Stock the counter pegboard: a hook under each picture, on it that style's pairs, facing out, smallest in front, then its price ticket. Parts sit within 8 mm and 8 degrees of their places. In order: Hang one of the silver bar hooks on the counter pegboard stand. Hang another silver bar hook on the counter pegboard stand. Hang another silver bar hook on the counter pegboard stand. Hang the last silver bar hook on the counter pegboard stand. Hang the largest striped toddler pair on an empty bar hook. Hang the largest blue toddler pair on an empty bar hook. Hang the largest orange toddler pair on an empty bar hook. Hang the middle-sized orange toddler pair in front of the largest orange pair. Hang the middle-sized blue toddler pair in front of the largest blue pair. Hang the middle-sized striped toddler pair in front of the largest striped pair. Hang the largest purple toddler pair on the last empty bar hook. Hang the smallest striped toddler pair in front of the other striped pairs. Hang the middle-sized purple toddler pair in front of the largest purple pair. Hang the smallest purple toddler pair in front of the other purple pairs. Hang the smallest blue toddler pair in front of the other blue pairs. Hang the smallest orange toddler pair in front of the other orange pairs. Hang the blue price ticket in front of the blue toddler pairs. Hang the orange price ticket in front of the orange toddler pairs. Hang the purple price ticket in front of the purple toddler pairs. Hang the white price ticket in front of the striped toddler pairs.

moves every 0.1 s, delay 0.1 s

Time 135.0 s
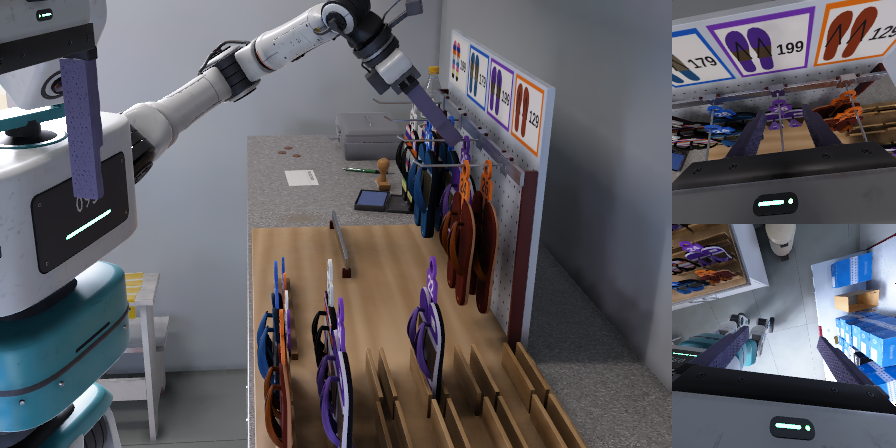C521 R442561402500600499472499404128e377529390 L548588577566574507510500400067e455572619

L468495462502499494500
L469500461502499495500
L470502460501500496500
L471505458500502497500e507480489
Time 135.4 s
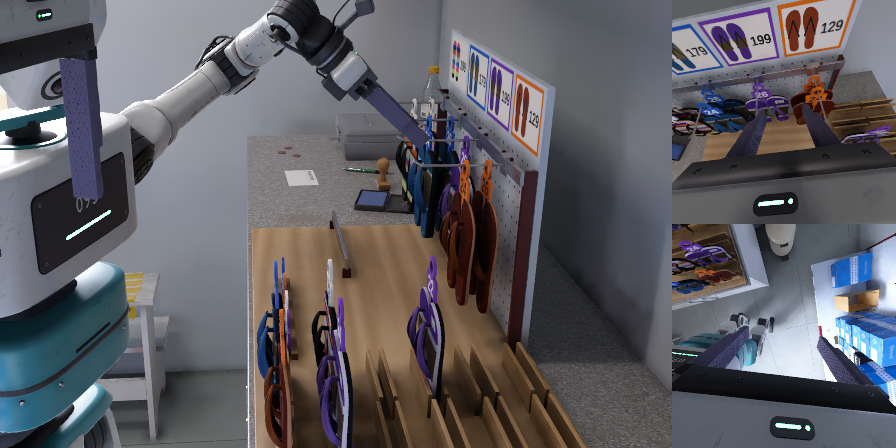C521 R442561402500600499472499404128e377529390 L533585561573568510512503401067e455568618

L472509457500504498500
L473512457499505500500
L474515456498506502500
L476517457498505503500e512477477
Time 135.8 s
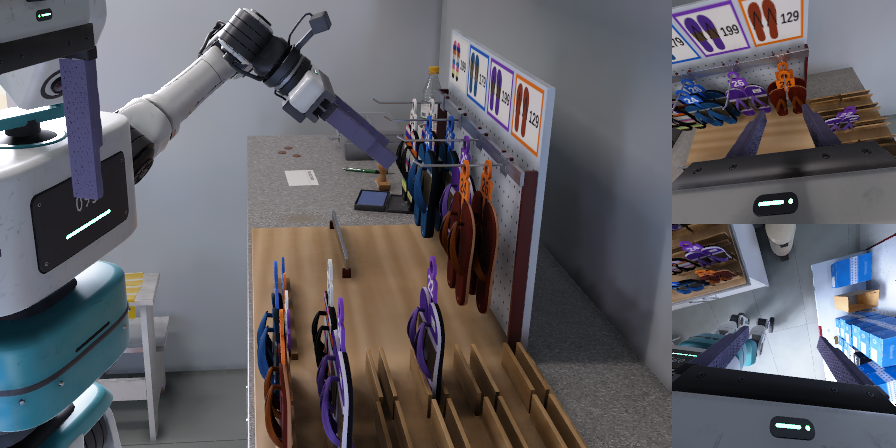C521 R442561402500600499472499404128e377529390 L520588543576565507507502400067e459559611

L476519457498504503500e513475472
L476520458498502503500e516475466
L476521459499501503500e518475458
L476523461499499503500e517475450
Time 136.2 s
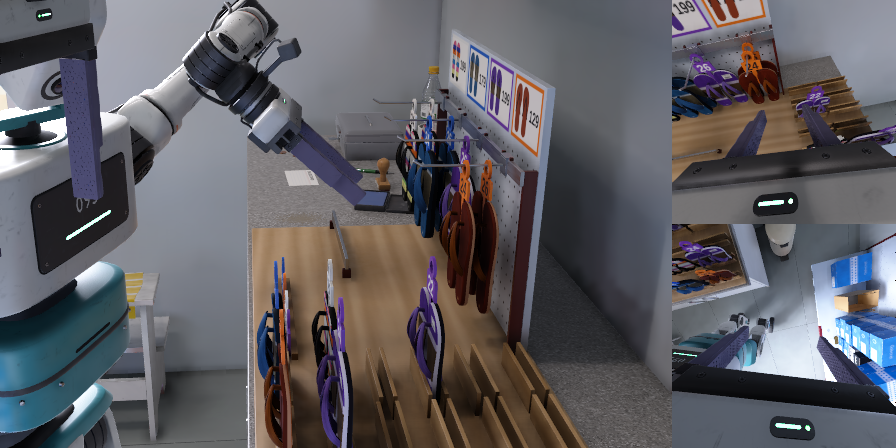C521 R442561402500600499472499404128e377529390 L509596524574568501502500400067e466548598

L477524462499497502500
L479523464500496502500
L481522467500496502500
L486518475500497501500
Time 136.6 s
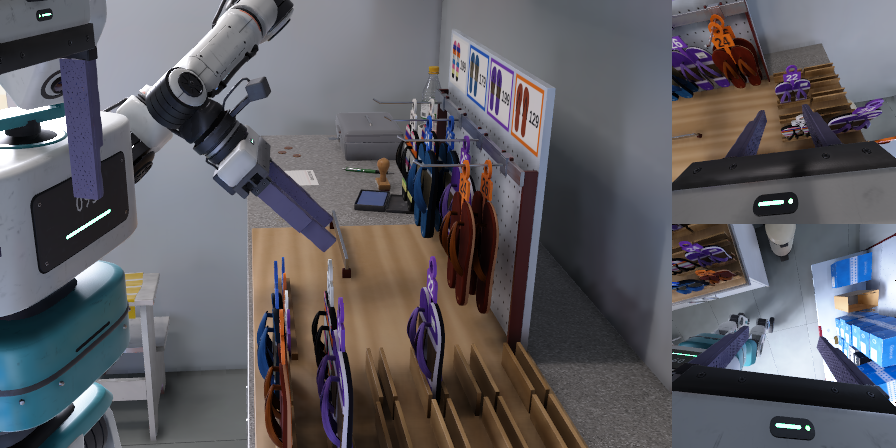C521 R442561402500600499472499404128e377529390 L498606507571570504506500400067e473538573

L492514484500498501500
L497509492
hold
hold
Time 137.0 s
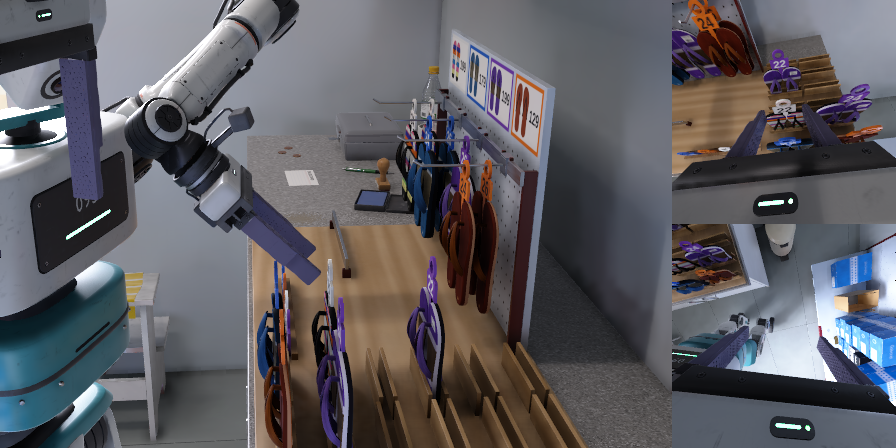C521 R442561402500600499472499404128e377529390 L494613499570571507510500401067e475537558

hold
hold
L505505501
L510511502
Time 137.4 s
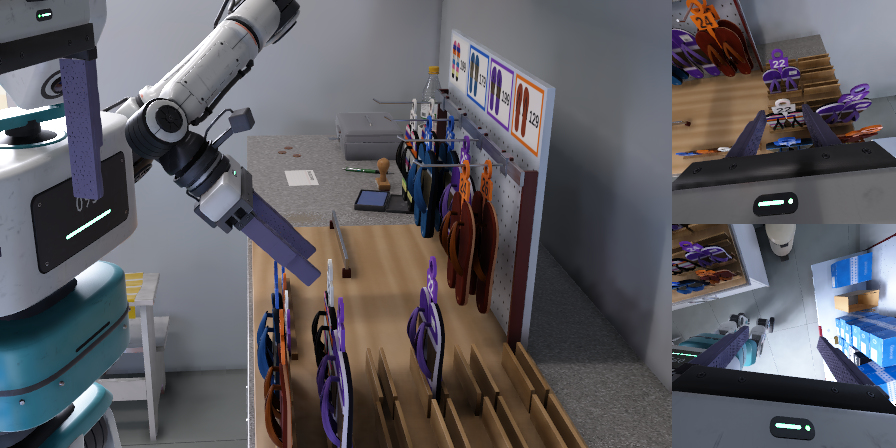C521 R442561402500600499472499404128e377529390 L494613499570571507510500400067e475537558

L515516502e506507502
L517518502
L514515502
L510510501
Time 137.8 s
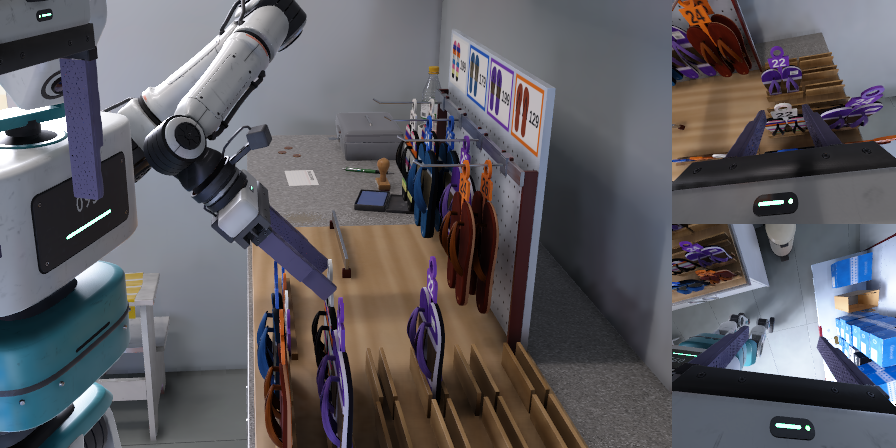C521 R442561402500600499472499404128e377529390 L500619500570571507510500400067e478540559

hold
L501501500
L500500500500500500478
hold
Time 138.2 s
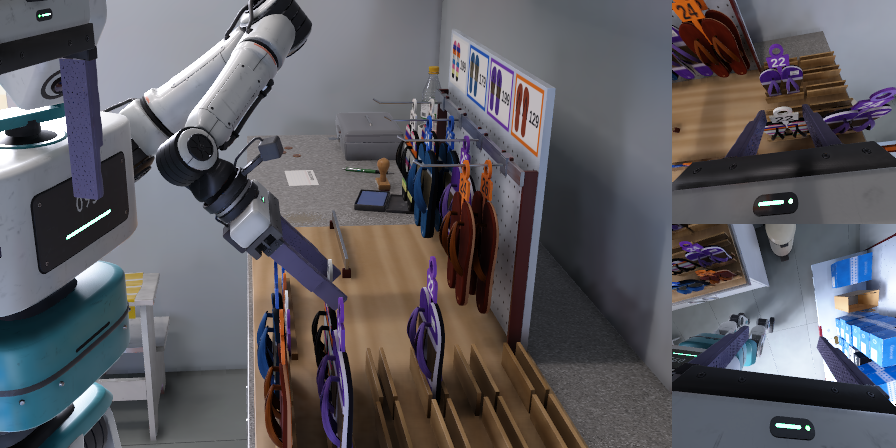C521 R442561402500600499472499404128e377529390 L503622500570571507510500400067e479542559

hold
hold
hold
hold
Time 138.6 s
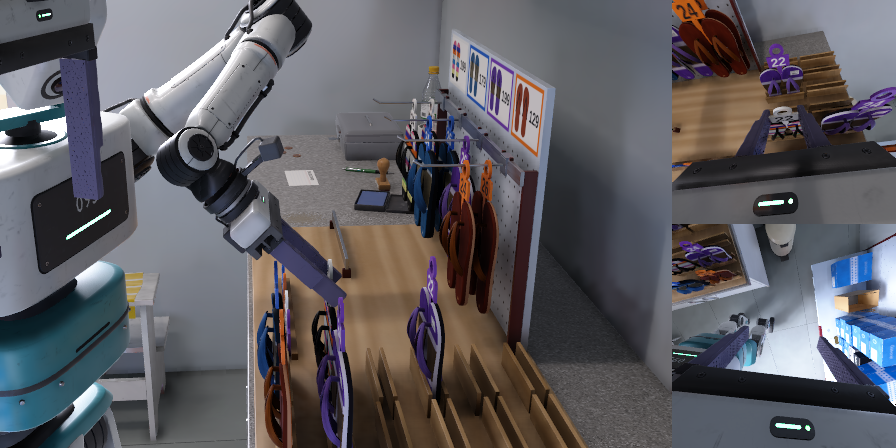C521 R442561402500600499472499404128e377529390 L503622500570571507510500400049e479542559

L500500500500500500495
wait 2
L500491500
L500482500
L500476500
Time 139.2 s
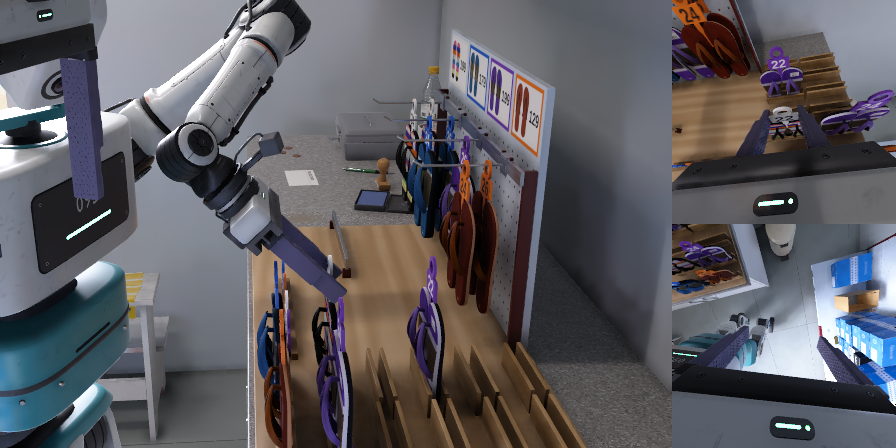C521 R442561402500600499472499404128e377529390 L503619500570571507510500400049e479542560

L500473501
L503476508499500499500
L506479518499500498500
L510480532500500497500e487501541
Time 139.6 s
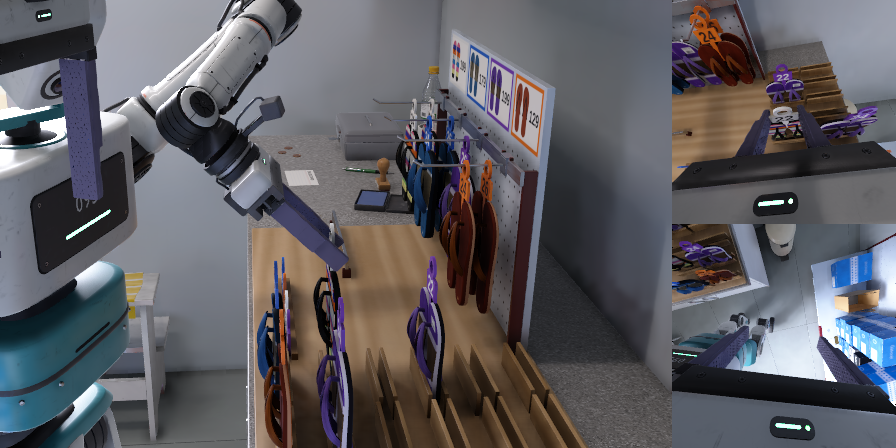C521 R442561402500600499472499404128e377529390 L504609503571571506510499400049e476539566

L514478542500500497500e483507553
L516478547500500497500e481516558
L516479549500500496500e478522557
L515480549500500496500
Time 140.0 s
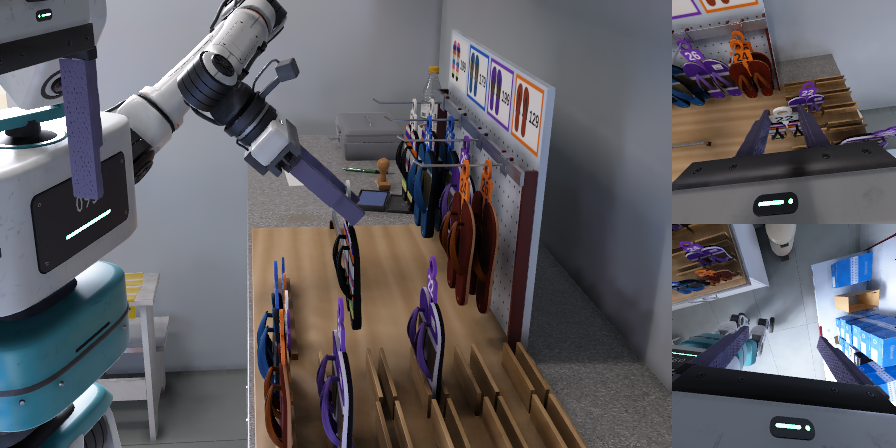C521 R442561402500600499472499404128e377529390 L510599521574567505509499400049e469543589

L514482550500499497500
L512485551501499497500
L510488552501499497500
L507491554501498498500
